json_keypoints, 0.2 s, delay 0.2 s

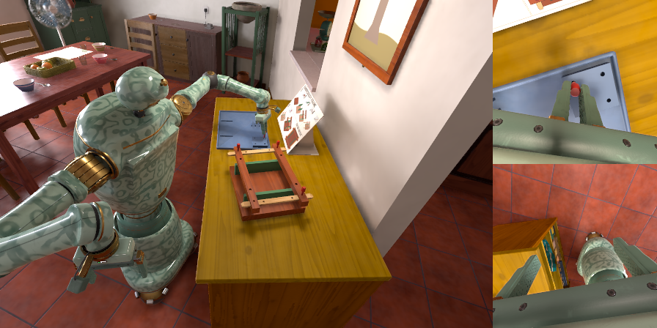R 387 -425 230, 0 0 -100, -86 -51 0, 110. L 430 609 74, 20 -2 -98, -9 -100 0, 14. Base. Camera 755 -593 851, -25 73 -64, 92 38 6
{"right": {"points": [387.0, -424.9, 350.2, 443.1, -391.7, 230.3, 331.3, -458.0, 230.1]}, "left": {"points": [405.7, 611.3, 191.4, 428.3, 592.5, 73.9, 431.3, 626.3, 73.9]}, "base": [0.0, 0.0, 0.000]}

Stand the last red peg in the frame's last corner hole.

{"right": {"points": [386.8, -425.2, 350.2, 442.9, -392.0, 230.3, 331.1, -458.3, 230.1]}, "left": {"points": [419.4, 559.1, 244.9, 442.6, 547.3, 127.3, 444.3, 567.2, 127.3]}}
